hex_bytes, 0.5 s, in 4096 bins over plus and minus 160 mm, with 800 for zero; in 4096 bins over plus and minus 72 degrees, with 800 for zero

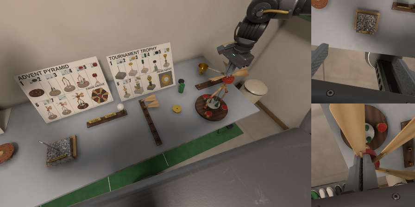R 345 420 478, 5 100 1, -34 1 94, 3. L -528 242 204, 0 100 0, 96 0 30, 110. Base. Head -17 54. Camera 1491, 0 81 58, 100 0 0

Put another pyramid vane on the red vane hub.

7FE809861800800800FFF800800800800800800000800800800800800
